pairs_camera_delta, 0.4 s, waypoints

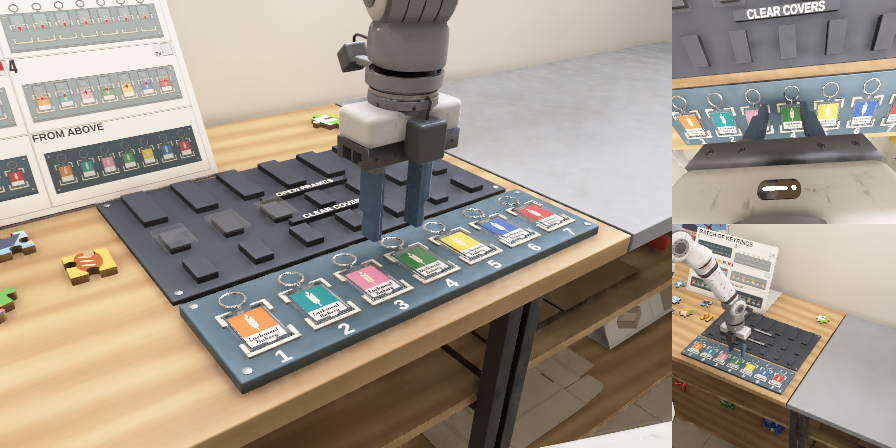R 57 -4 602, -2 88 47, 81 -26 52, 44. Camera 317, 2 -88 -47

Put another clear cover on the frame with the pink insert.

position x=-113 y=-37 z=+72 rotation rx=+0.0 ry=+0.0 rz=+0.0
